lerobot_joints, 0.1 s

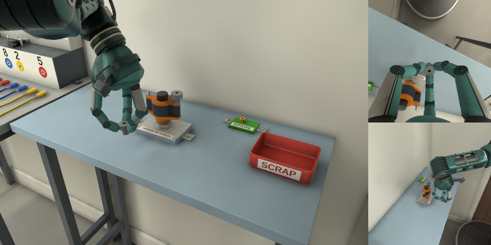R joints -47 22 62 -31 -110 -53, 371 239 71, 0 1 -100, -12 99 1, 19, tips 0 -18 152, 16 9 151, -15 8 152. Torso joints 830. Base. Camera 54 -204 393, 64 56 -52, 66 -76 -1
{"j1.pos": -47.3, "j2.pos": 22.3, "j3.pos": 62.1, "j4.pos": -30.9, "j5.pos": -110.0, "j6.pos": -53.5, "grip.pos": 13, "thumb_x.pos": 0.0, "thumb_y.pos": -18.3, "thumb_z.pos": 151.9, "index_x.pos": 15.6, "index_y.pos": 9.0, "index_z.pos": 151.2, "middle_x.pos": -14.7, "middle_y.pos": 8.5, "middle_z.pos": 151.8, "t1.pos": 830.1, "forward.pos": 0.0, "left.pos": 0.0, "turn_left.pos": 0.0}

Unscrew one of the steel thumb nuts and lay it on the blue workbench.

{"j1.pos": -45.9, "j2.pos": 27.4, "j3.pos": 46.6, "j4.pos": -24.4, "j5.pos": -105.8, "j6.pos": -38.7, "grip.pos": 3, "thumb_x.pos": 0.0, "thumb_y.pos": -2.3, "thumb_z.pos": 143.9, "index_x.pos": -0.4, "index_y.pos": -4.0, "index_z.pos": 141.1, "middle_x.pos": 2.3, "middle_y.pos": -4.5, "middle_z.pos": 140.8, "t1.pos": 830.1, "forward.pos": -0.2, "left.pos": 0.0, "turn_left.pos": 0.0}
